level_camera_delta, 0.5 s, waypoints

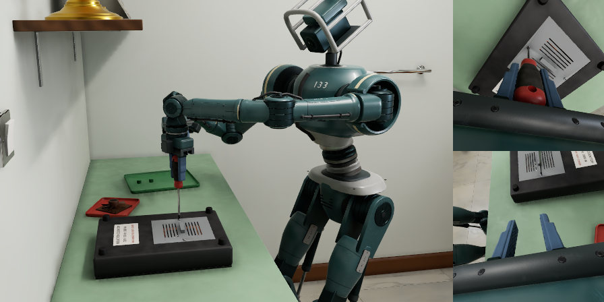R -158 428 1736, 19 65 -74, -97 -1 -26, 36. L -148 452 1479, 0 100 0, 61 0 -79, 31. Base. Camera 659, 0 25 97, 100 1 0

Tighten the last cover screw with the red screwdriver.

R499500499500500500500 L500494500500490500469 B500500500
